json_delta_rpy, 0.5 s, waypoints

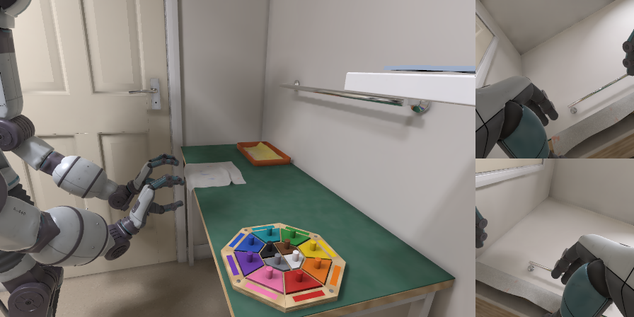R 495 -43 716, 98 18 -4, 4 0 100, 63, tips 21 16 153, 30 100 154, 6 100 154. L 517 154 715, 98 -19 -4, -4 0 -100, 64, tips 21 -16 153, 30 -100 154, 6 -100 154. Base. Camera 355 -900 1128, 37 87 -31, 92 -38 3

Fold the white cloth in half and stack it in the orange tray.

{"right": {"position": {"x": 53.1, "y": -8.4, "z": 4.4}, "grip": 0.54, "thumb": {"thumb_x": 0.1, "thumb_y": 0.1, "thumb_z": 0.0}, "index": {"index_x": 0.0, "index_y": 0.1, "index_z": 0.0}, "middle": {"middle_x": 0.0, "middle_y": 0.0, "middle_z": -0.1}}, "left": {"position": {"x": 50.0, "y": -11.0, "z": 5.6}, "rotation": {"roll": 0.1, "pitch": 0.1, "yaw": 0.0}, "thumb": {"thumb_x": 0.1, "thumb_y": -0.6, "thumb_z": -0.4}, "index": {"index_x": 0.0, "index_y": -0.1, "index_z": 0.0}, "middle": {"middle_x": 0.0, "middle_y": -0.4, "middle_z": -0.1}}, "base": {"forward": -0.1, "left": 0.0, "turn_left": 0.0}}
